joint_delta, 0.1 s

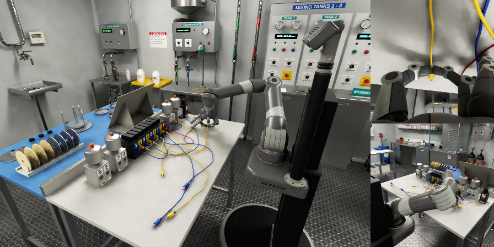R joints 84 60 97 121 -113 103 -12, 509 -210 17, 15 -31 -94, 94 33 4, 0, tips 0 -15 157, 30 113 167, 0 9 160, -30 114 166. Torso joints 598. Base. Camera 48 1048 668, 41 -81 -42, -90 -45 -2

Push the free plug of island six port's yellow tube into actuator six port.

R503499502499502498493501t500502499i500498502m500497498r500499500 B500500500
